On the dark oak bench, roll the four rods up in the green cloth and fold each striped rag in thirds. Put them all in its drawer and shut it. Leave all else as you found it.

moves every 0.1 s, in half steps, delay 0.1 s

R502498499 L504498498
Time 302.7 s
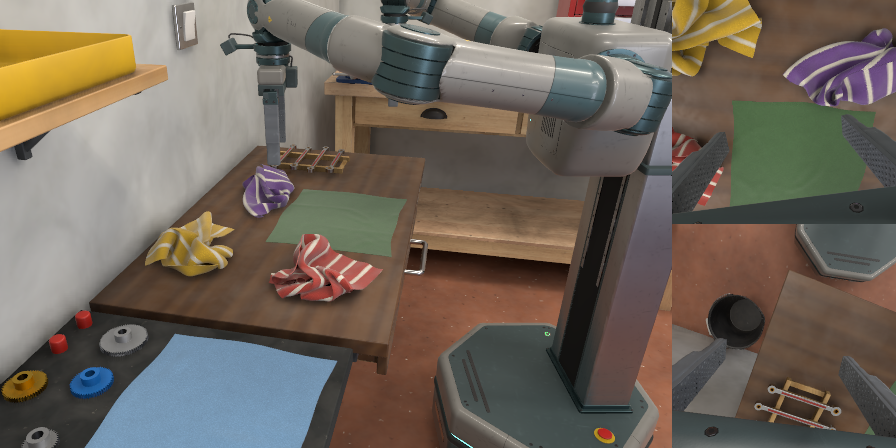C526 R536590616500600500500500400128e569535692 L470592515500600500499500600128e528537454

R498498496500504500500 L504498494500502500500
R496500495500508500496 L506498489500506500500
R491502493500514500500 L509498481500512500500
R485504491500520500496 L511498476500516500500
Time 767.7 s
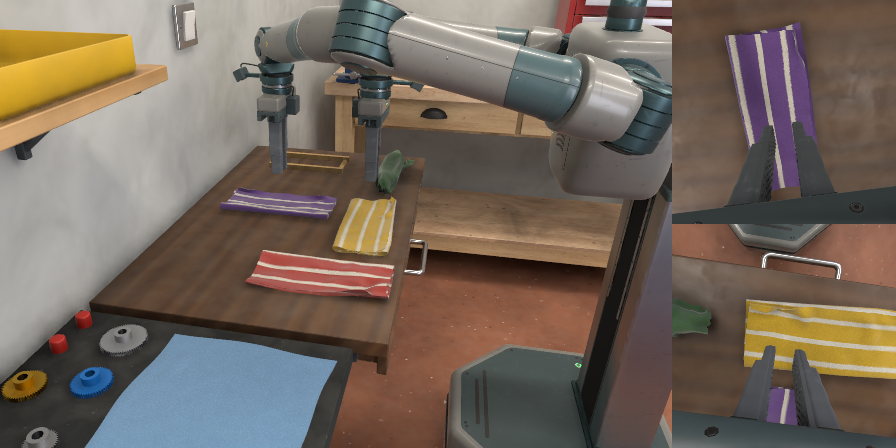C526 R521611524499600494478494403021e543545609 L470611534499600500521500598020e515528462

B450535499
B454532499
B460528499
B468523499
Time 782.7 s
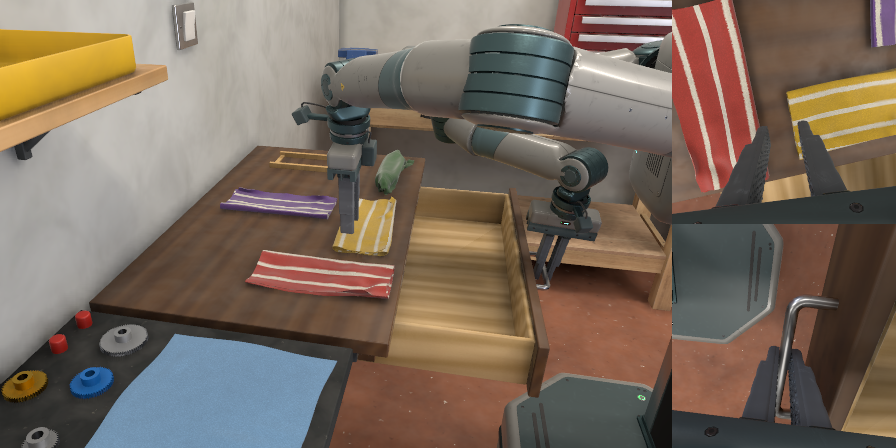C526 R611656500496598520402492520012e568585557 L506613475503599514521486597032e547530394

R519500494
R514500496497502497500
hold
R506500498
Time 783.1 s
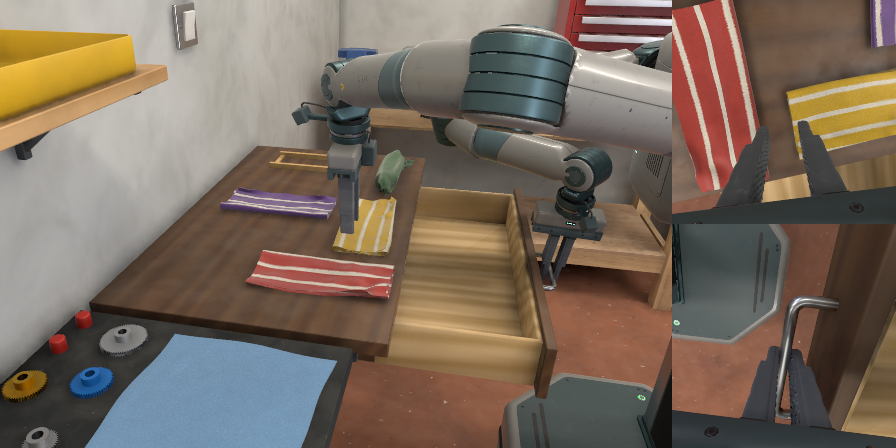C526 R613656500498598519402494520012e568586557 L506613475503599514521486597032e547530394

hold
hold
R504500498497502499508
hold
R504500498497502499510
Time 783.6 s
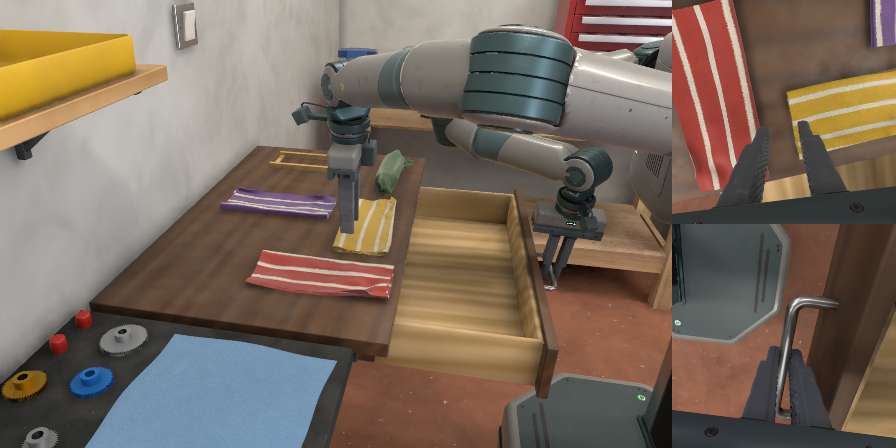C526 R614656500498598518402494520012e569586557 L506613475503599514521486597032e547530394

R502500499500502500507
R500500500500500500500
hold
R500494500
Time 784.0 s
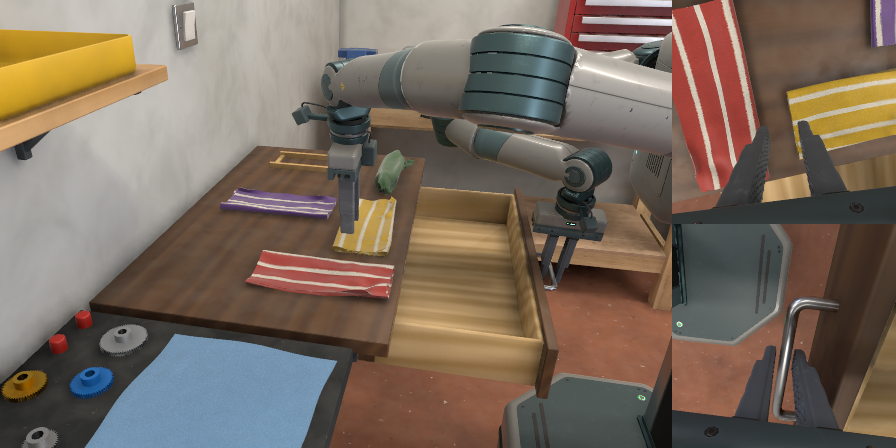C526 R614657499499598518402495521019e569586557 L506613475503599514521486597032e547530394

R502484499
R502470495e490466491
R502454490e481432480
R503438488e478416474
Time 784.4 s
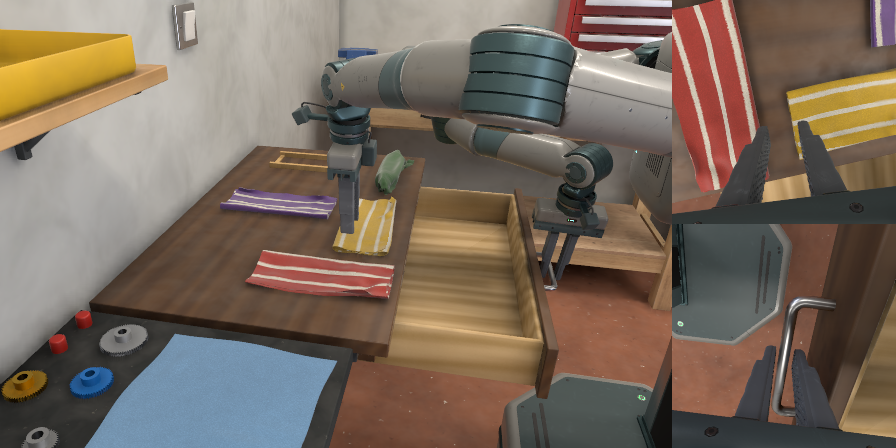C526 R614654499499598518402495521019e568584556 L506613475503599514521486597032e547530394

R503426488e482416477
R504422490
R503424492
R500430494499498498500
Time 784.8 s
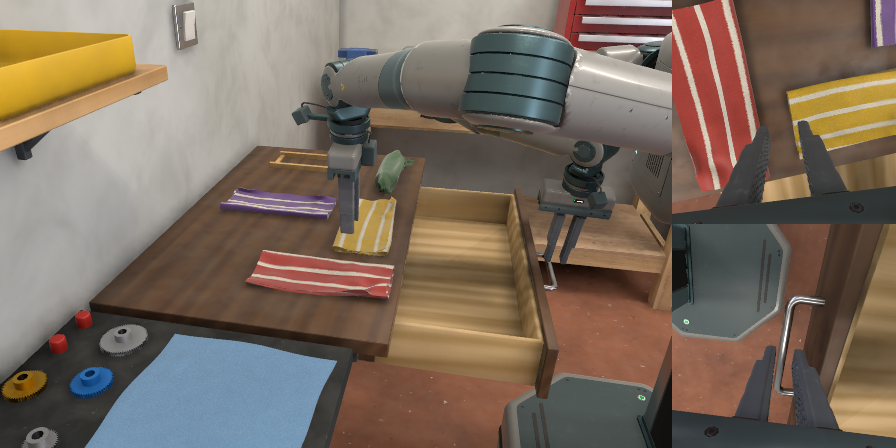C526 R614640496498598518402495520019e564569551 L506613475503599514521486597032e547530394

R491434499498494496500
R482438503498488494507
R471440508495482493500
R465446510494478492500
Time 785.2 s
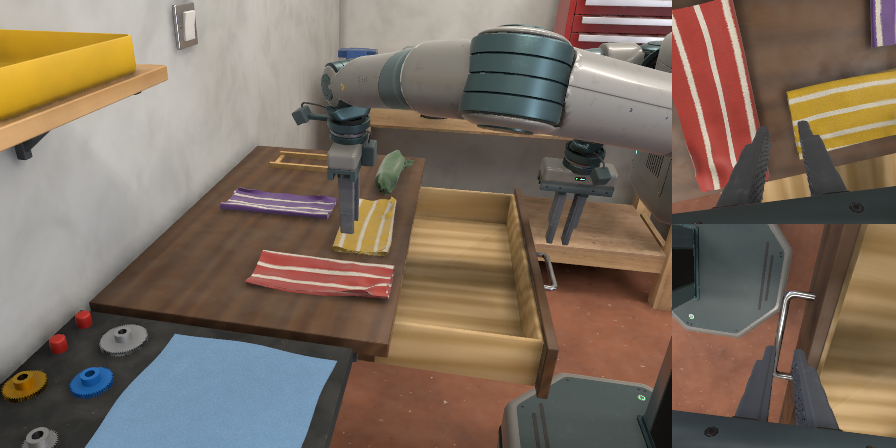C526 R612631496500599517401497516019e564562553 L506613475503599514521486597032e547530394

R465454510494478492500
R474466506495484493500
R486480504
R494490502499496498500
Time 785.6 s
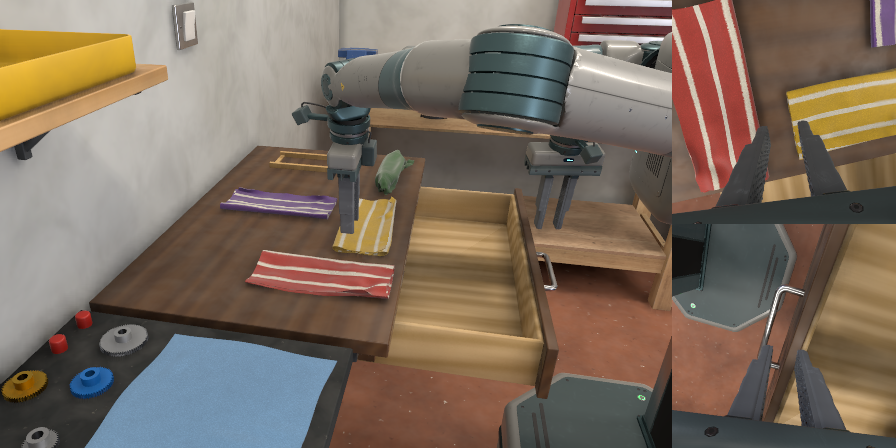C526 R606624498503599514400502505026e565557563 L506614475503599514521486597032e547530394

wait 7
R503500501
hold
hold
R493494509497492499500
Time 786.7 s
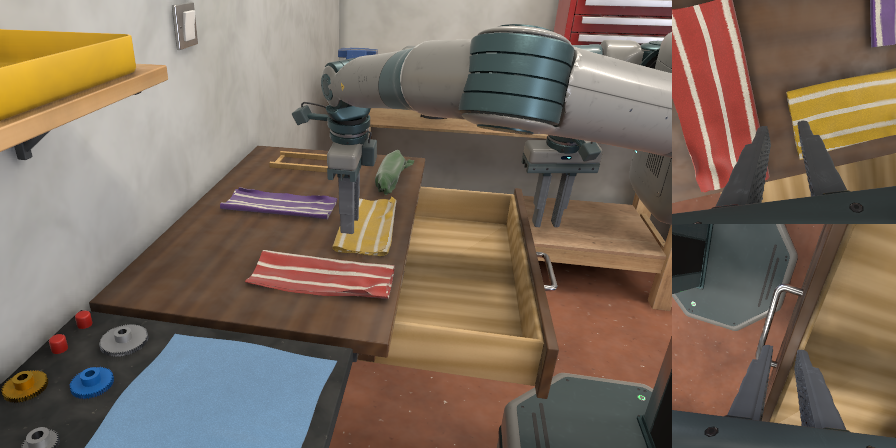C526 R606624498503599514400503504026e565557563 L506613475503599514521486597032e547530394

R480490519496482500500
R463484531493470499500
R450480541492460497500
R440478547490450498500
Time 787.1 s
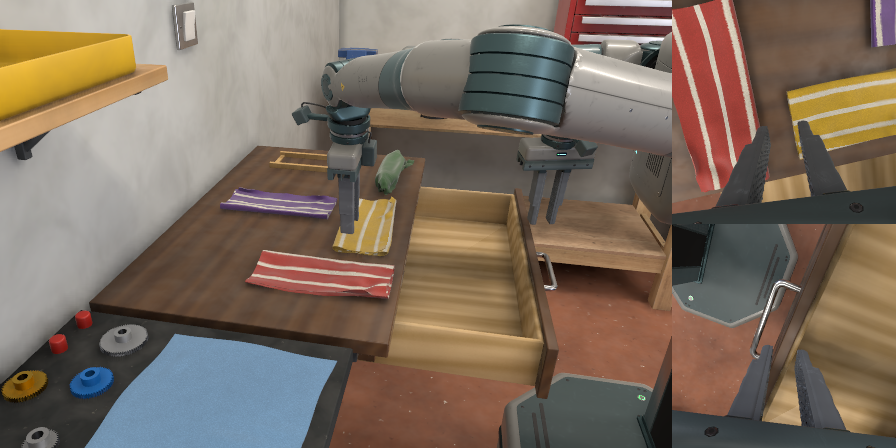C526 R602622501502599512400503493026e567556572 L506613475503599514521486597032e547530394

R432476550490446498506
R429474554488442498500
R427472554489442500500
R429474554489444500500
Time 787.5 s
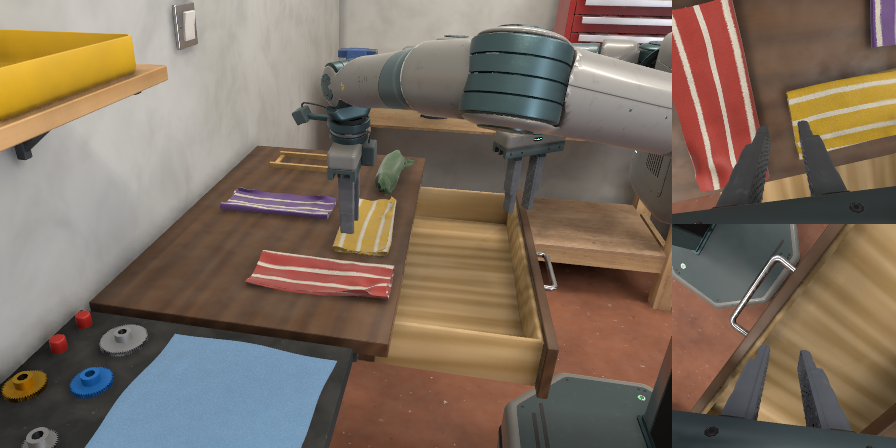C526 R590618509502600506407504462032e573556589 L506613475503599514521486597032e547530394

R436476549492448501500
R445480540494456500500
R459482532494464502500
R475488519
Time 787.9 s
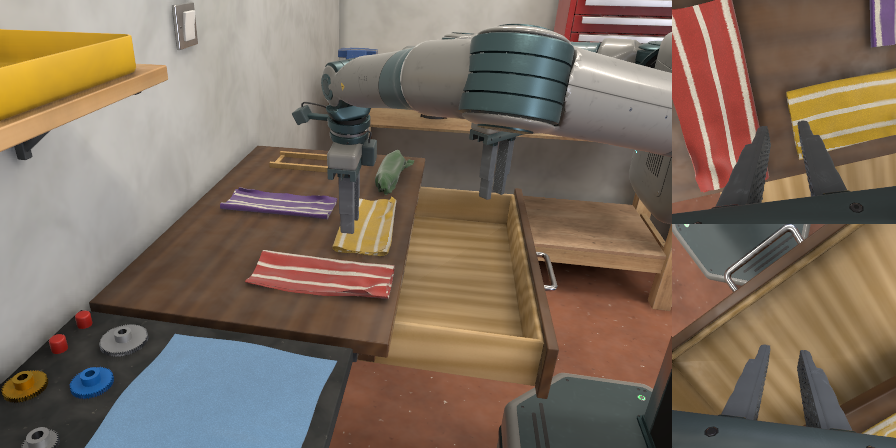C526 R580614516501600501422501438032e579557600 L506613475503599514521486597032e547530394

hold
R497498503
hold
hold
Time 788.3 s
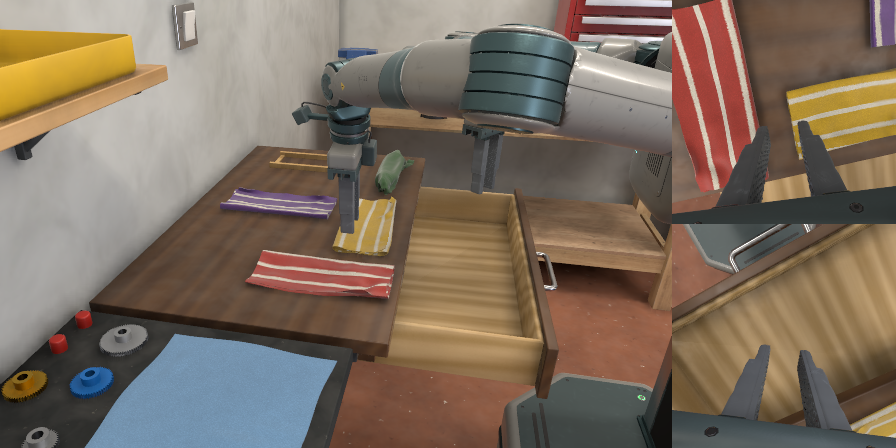C526 R577614518500600500426500432032e580557602 L506613475503599514521486597032e547530394

hold
R483500507500494500500 L503500503
R465500515498488501500 L506502504
R441502525496482502500e517506525 L507506506
R424504532496476502500e518508527 L508508508e497510503
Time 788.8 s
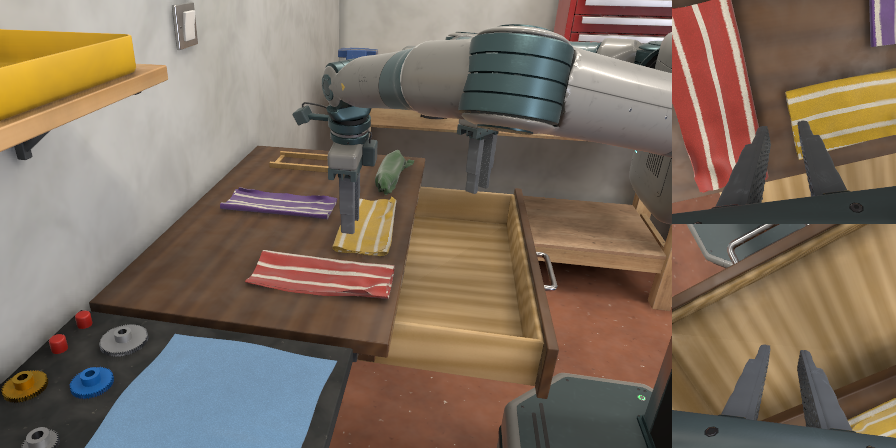C526 R572614520500600499430499429032e581557604 L507614475503599514521486597032e547530394

R407506537496472502500e517510525 L508510510e495508509
R397506539494468502500e516512522 L508510510e494504511
R393510540495466504500 L510514509e495502513
R393510540495466504500 L511514511e496504510
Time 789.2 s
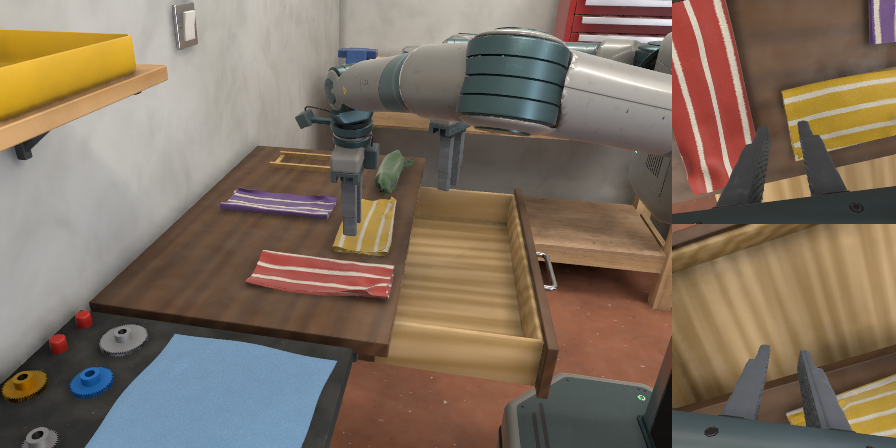C526 R558615525500600497441498419032e583558607 L508616477503599513521486597032e547531395

R400510536495470504500 L511514511
R408510530495472504500 L511514511
R419514523496474506500 L511516511
R425518518496476506500 L511516511
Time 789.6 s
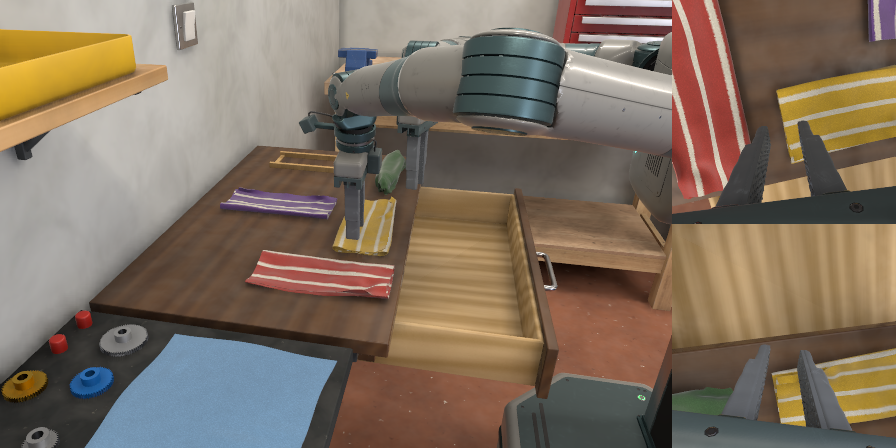C526 R541617531500600494457494410032e584560608 L509619478503599513521486597032e546531396

R433522515494478507500 L511518511
R436526514494478507500 L511520511498500501500
R441526514496480506500 L511522511
R446526512495482504503 L509520511
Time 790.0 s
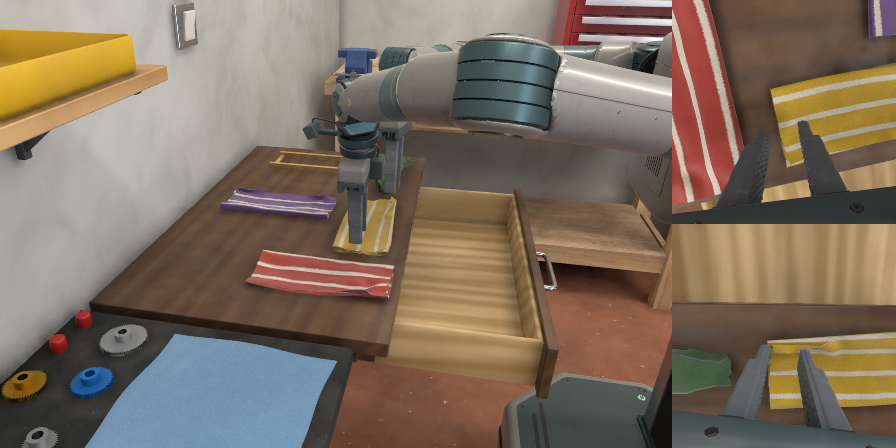C526 R530621534498600490469490405032e584563607 L510622480503599513521487597032e545532397

R456524510497484503500 L508516510498500501500
R466520508497488503500 L508512508
R480512504499492503500
hold
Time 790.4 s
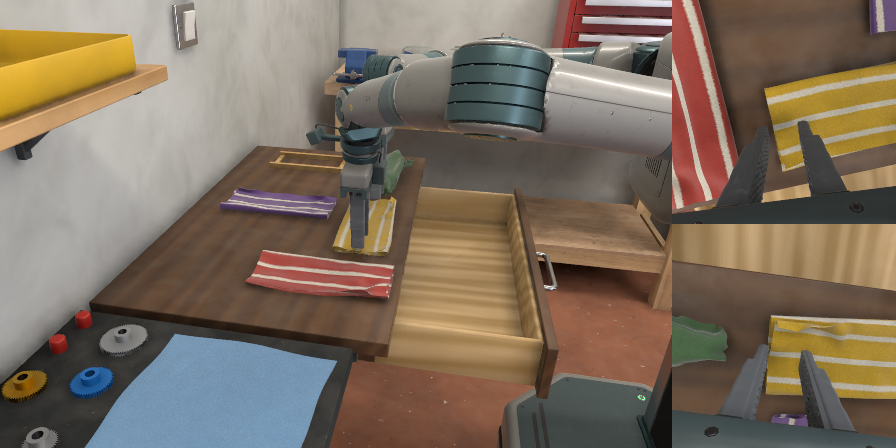C526 R522625535498599488478488403035e582565605 L511625482502599512521488597032e545534399

R498500501 L503500501
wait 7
R502496499
hold
hold
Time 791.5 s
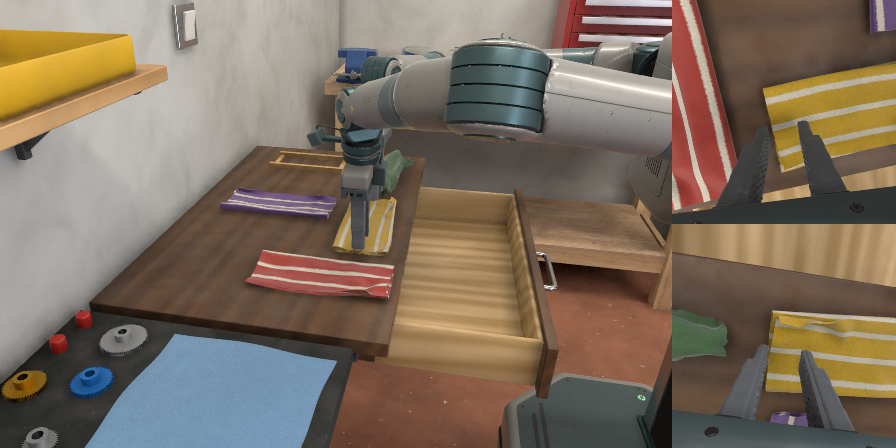C526 R522626536498599488479488403035e582566604 L512625482502599512521488597032e544534400

hold
R501504502 L502504499
R501510502 L502510499
R500520504 L502520499
R500524504 L502524499
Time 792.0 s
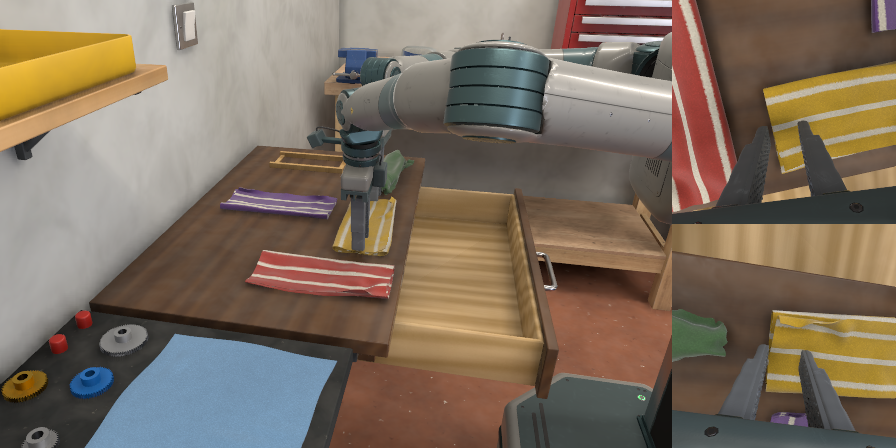C526 R521626536498599488479488403035e582566604 L512627482502599512521488597032e544534400

R500522504 L503522501
R501518502 L503516501
R501510502 L501510502
R503504501499500503495 L502504499500500500497
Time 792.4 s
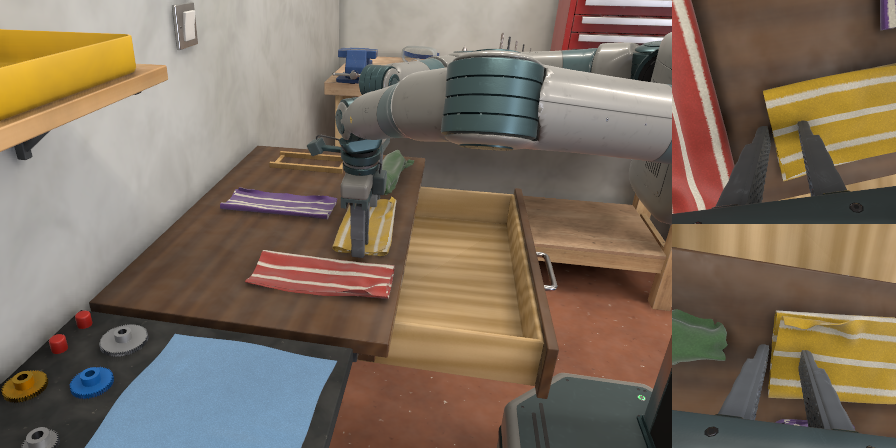C526 R521630536498599488479488403035e582568604 L512630482502599512521488597032e544537400

R502502499 L501502502502500499500
R501502497496500502491 L502502504504500498495
R500502496494500500500 L502502504506500498500
R500502494492500501496 L502502506508500499495
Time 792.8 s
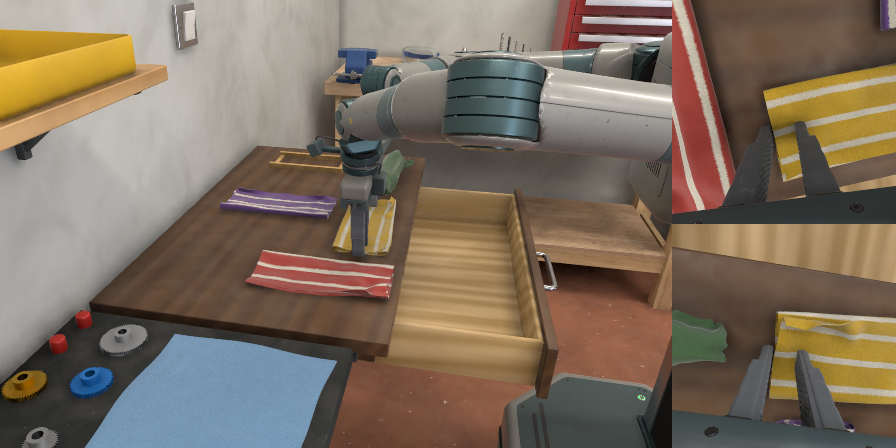C526 R521630536497599488479487403027e583569605 L512630482503599513521487597026e544537400

R499502492490500502500 L503502507510500498500
R498502490490500502496 L504502509510500498496
R500502489490500502500 L504502509510500498500
R501502491492500501497 L503502507508500499500
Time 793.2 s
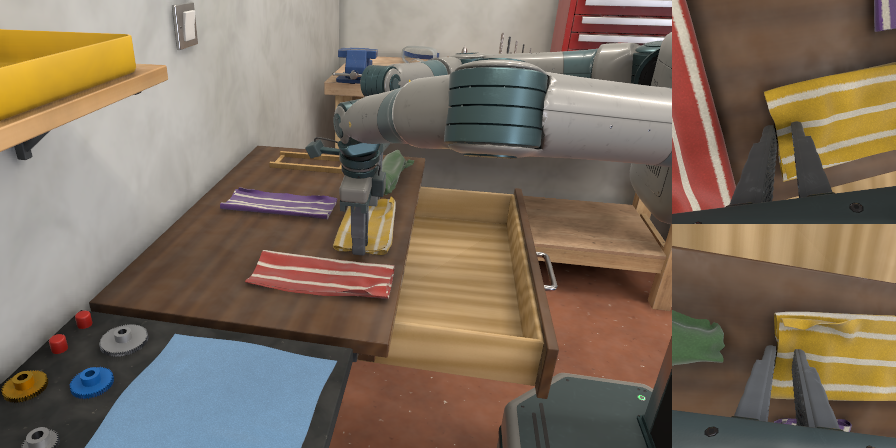C526 R521630536496598483479483404020e584570606 L512630483504598517521483596018e544539398

hold
hold
hold
L502504506494500502500e495490524
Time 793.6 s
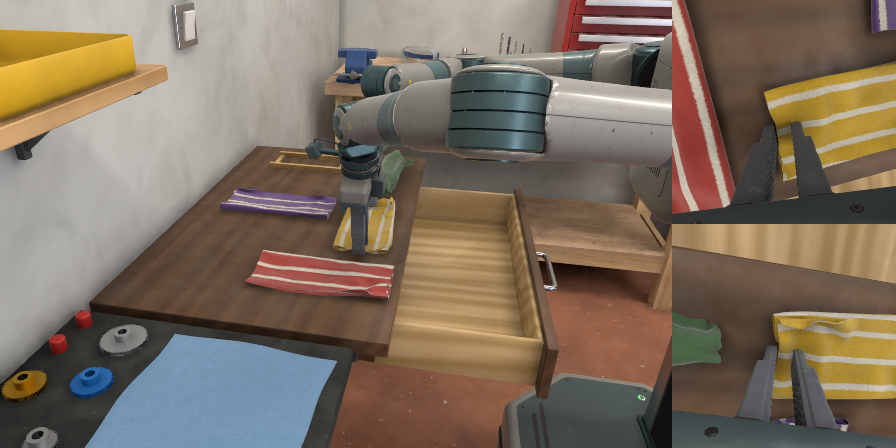C526 R521630535496598481479480404018e585571607 L512630483504598519521481596018e544540397

R500504496500500500497 L502504506488500503494e492484538
L502504506488500503500
R501502497502500499495 L502502506494500500497
R500502496 L503500503
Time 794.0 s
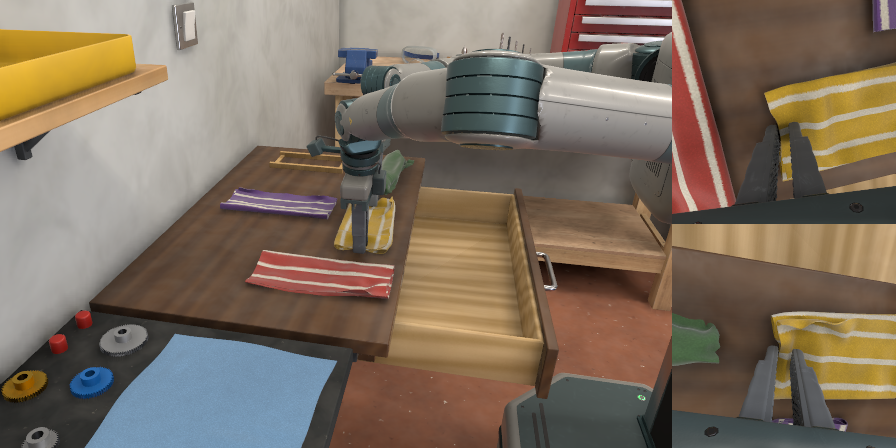C526 R521630535496598481479480404011e584571607 L512630484503599514521486597010e543537401

R501502493502500499496 L503500503502500499497
R501500493 L504500505
R500500494500500500495 L504502505
R500500496500498500495 L504502505502500499500
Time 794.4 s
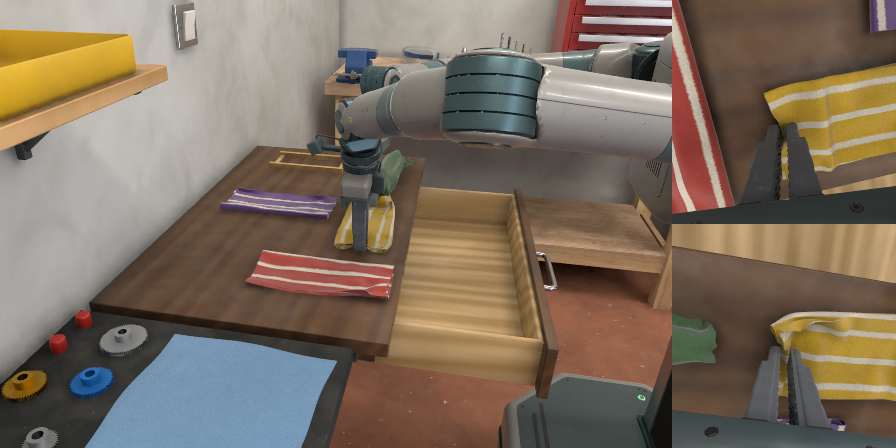C526 R520630534496598482479481404009e584570606 L512630485503599514521486597008e543537401

hold
hold
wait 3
R501496497 L502500499
R501492497503500501500 L502496499
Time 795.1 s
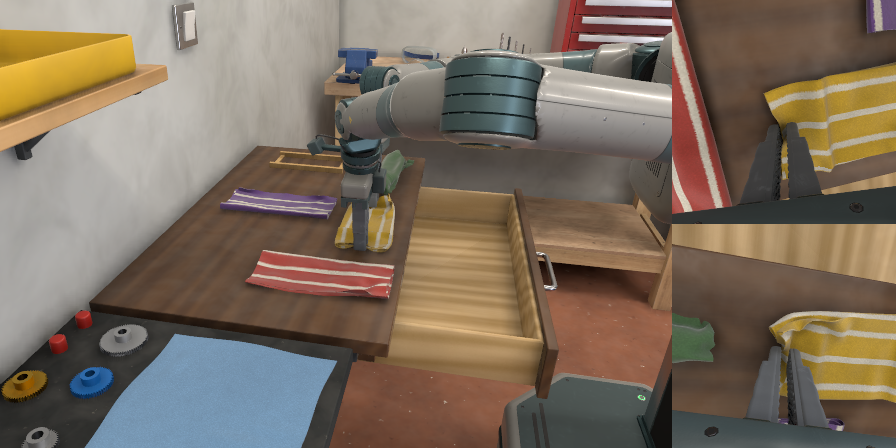C526 R520630534496598482479481404009e583570605 L512630485503599515521485597008e543537401

R501488497506500500500 L502490499
R502484499508500499500 L502484499498500501500
R503482501 L504482498
R503482501506500500500 L504482498498500501495
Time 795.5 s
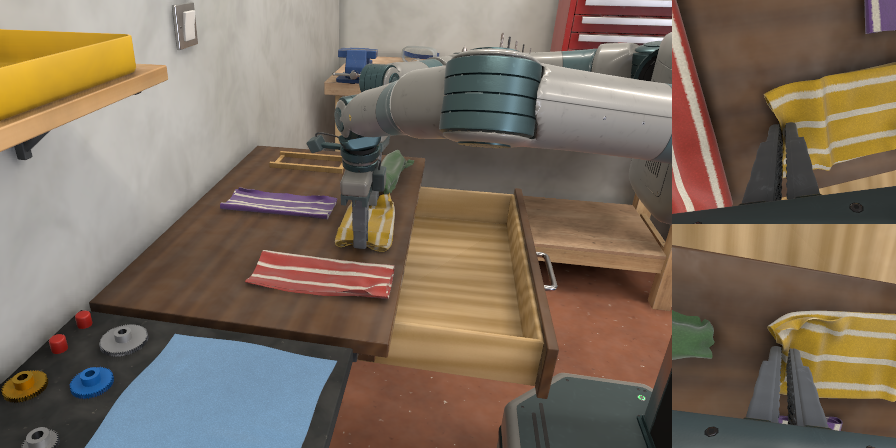C526 R520629533497599485479484403008e582569604 L512629485504599514521485597005e543537401

L503486501
R504492498
hold
R502498499
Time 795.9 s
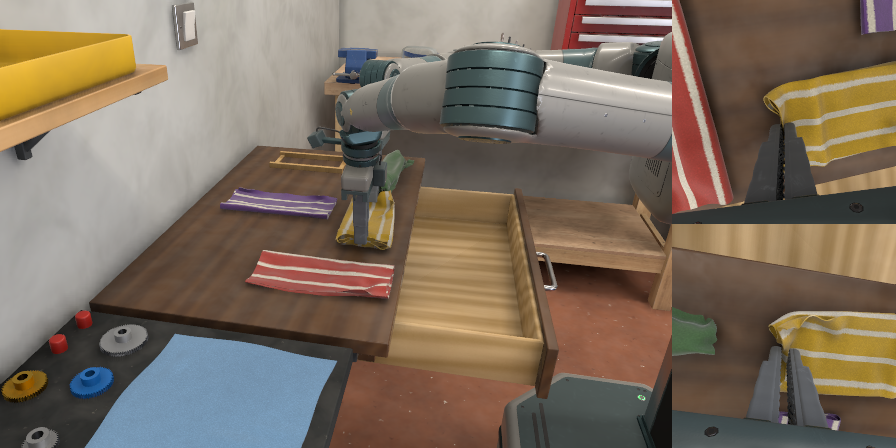C526 R520627533497599487479486403008e582567603 L512627485503599514521486597003e544535401

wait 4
R504492500 L504492498
R504484500 L503484497
R507474501 L505476496
R507468501 L505470496
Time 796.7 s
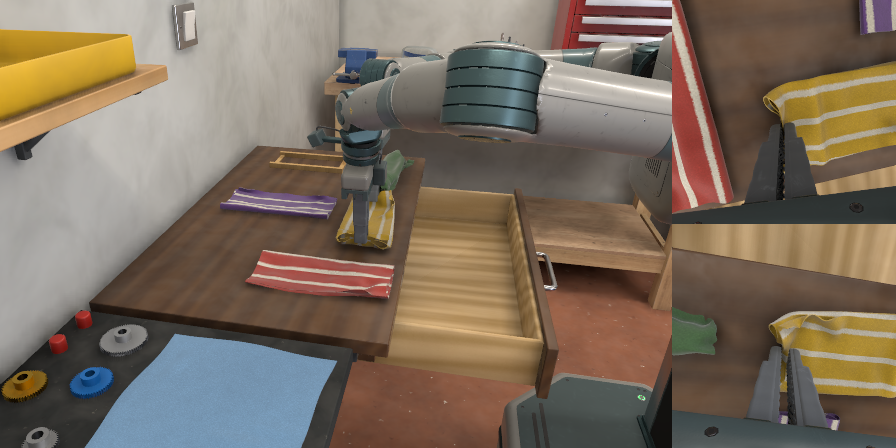C526 R521626533497599487479486403008e582566603 L512626485503599514521486597003e544534401

R508466503 L504466494
R510466502 L504466494
R512472502 L506470493
R513478499 L507478491
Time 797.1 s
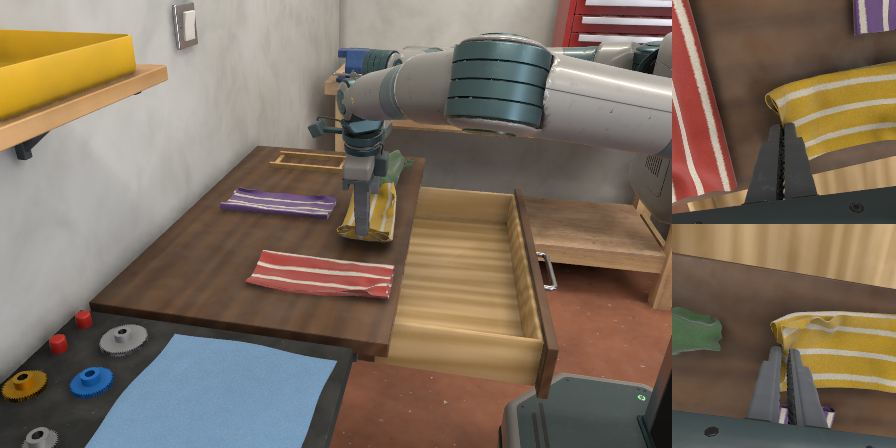C526 R521621534497599487479486403008e582564604 L513621484503599514521486597003e545532400

R516486496 L511486489
R520492491 L515492485
R531496485 L526496478498500501500
R538498477 L534498473e510490476
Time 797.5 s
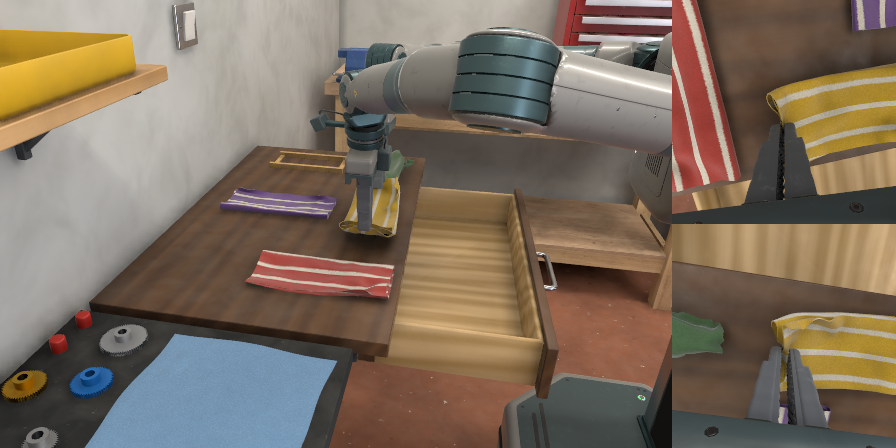C526 R524618533497599487479486403008e582563605 L514618482503599514521486597003e546531397

R549500471502500499500 L545500468
R554500464 L552500463498500501500
R563502458502500499500 L559502460498500501500
R566502455502500499500 L562502457
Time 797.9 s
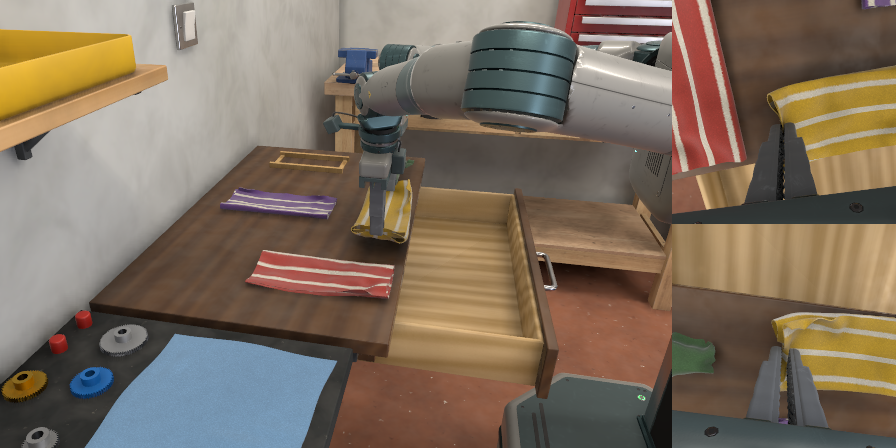C526 R532619528496599488479487403008e582563605 L521619477502599513521487597003e549529390

R569502453502500499500 L566502455498500501500
R569502452502500499500 L568502454498500501500e523490456
R569502452502500499500 L568502454496500502500
R567502452 L566502455
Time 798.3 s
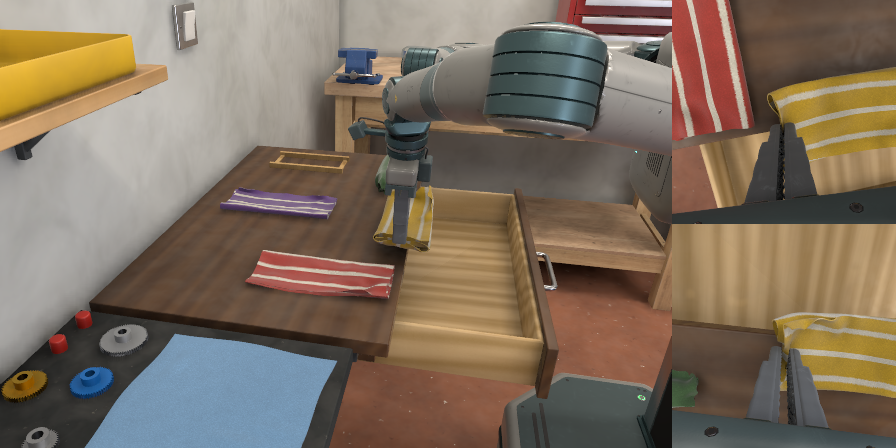C526 R541619521496599489479488403008e582563604 L530619470501599512521488597003e552528384

R565504453502500499500 L562504457496500502500
R559504456 L558504458
R551506461 L551504461496500500500
R544508464 L544506466
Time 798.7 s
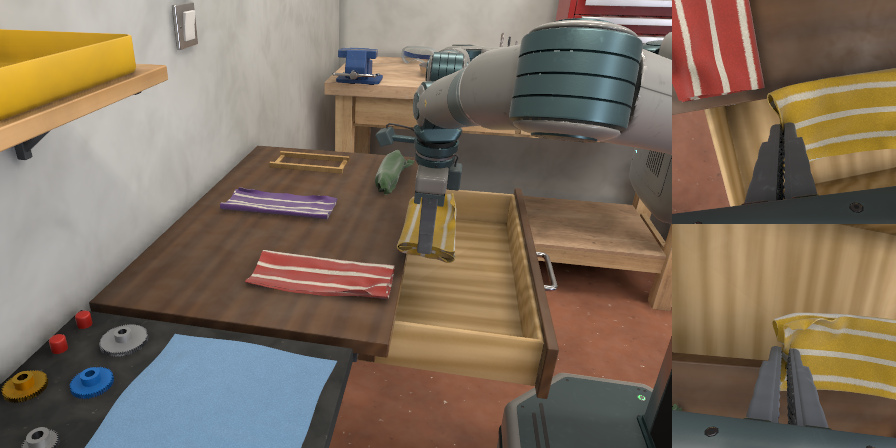C526 R553620512496599490479490403008e579564599 L542620462500599510522490597003e557527375

R537516469 L537514469496500500500
R534526473 L532526473
R530540474 L529540475496500500500
R526552478 L526552478496500500500e495522498
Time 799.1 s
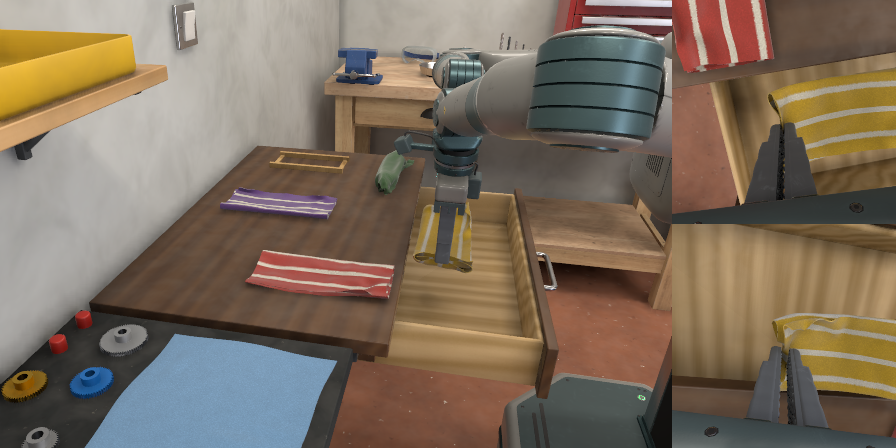C526 R558623508497599490479490403008e577566596 L547622457500600509521492597003e558528372

R520558481e497532488 L520560481494500502500
R515560485e500534489 L515562485
R509558490 L511558489496500502500
R504556494501500502500 L504554494496500502500
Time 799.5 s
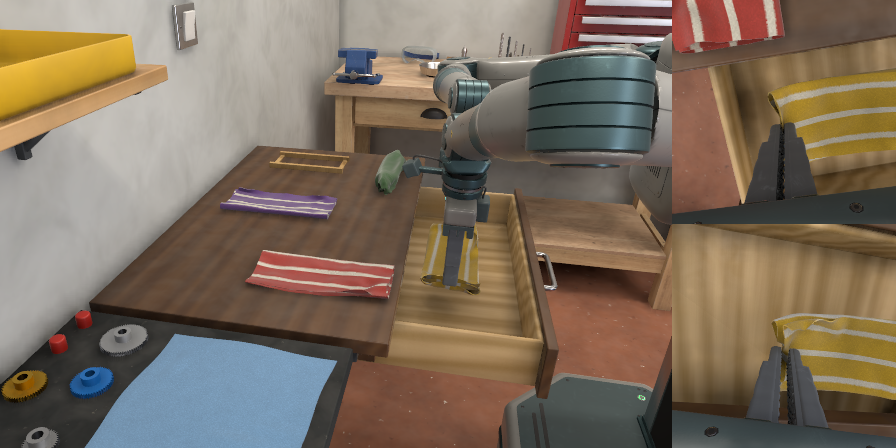C526 R561632504497599490479490403008e577571594 L550632454500600506521494598003e557532372

R498554496 L500554496497500503500
R497552499502500504500 L497552497
R496552500 L497552497498500505500
R496550500502500504500 L496550500
